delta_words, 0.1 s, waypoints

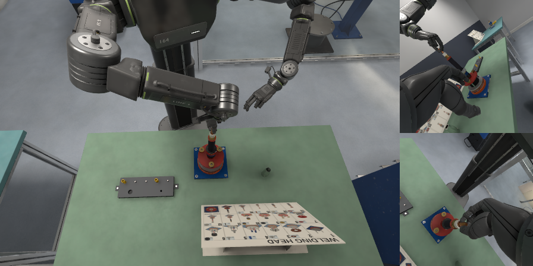R 31 595 320, 9 94 -33, -24 34 91, 1, tips 12 33 104, 20 50 105, 5 44 104, -8 34 52, -18 33 47. L 213 735 514, -30 93 -23, 74 38 55, 59, tips 13 -4 104, 20 -75 105, 5 -75 105, -8 -34 56, -18 -33 50. Base. Camera 936, -2 89 46, 100 2 0

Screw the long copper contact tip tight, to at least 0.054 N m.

R left 1 cw 25 close 1t502507498i498494498m500500500r500500500l500500499 L right 0 tipaway 1 open 1t501501500i500500500m499500500l500500500 B499500500
